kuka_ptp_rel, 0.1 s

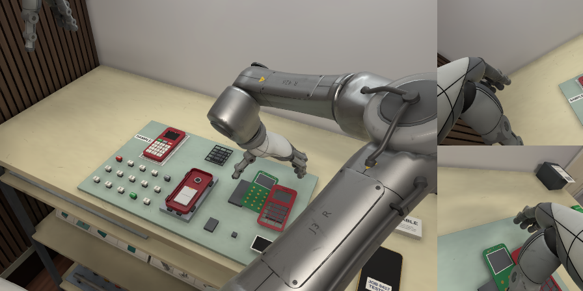R joints 114 59 -110 102 -98 81 -53, 620 -229 55, 10 10 -99, 48 -87 -4, 104, tips 7 -24 126, 25 126 126, 6 126 127, -11 127 123. L joints 87 68 -34 113 83 -108 60, 595 263 323, 0 0 -100, -100 0 0, 104, tips 9 10 133, 25 -112 135, 7 -113 135, -11 -113 131. Torso joints 555. Camera 25 -299 628, 73 23 -65, 32 -95 2

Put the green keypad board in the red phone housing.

R: PTP_REL {A1 -0.31, A2 -0.59, A3 0.09, A4 -1.39, A5 1.32, A6 1.24, A7 2.00}
